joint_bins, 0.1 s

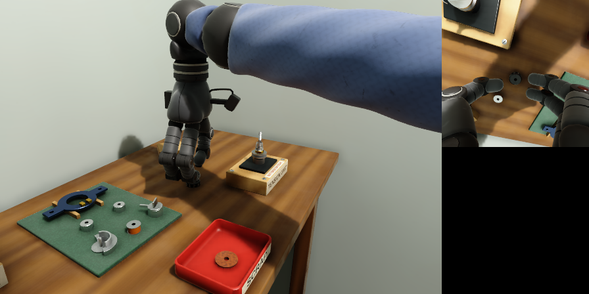R joints 23 -9 -18 75 -7 -99 -117, 805 62 28, 1 1 -100, -81 58 0, 42, tips 0 -33 158, 15 31 160, -15 31 160. Torso joints 931. Base. Camera 287 188 289, 88 -31 -37, -33 -94 1

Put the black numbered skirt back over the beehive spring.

128 128 128 127 128 130 128 54 128 128 128 128 128 128 128 128 128 128 128 128 128
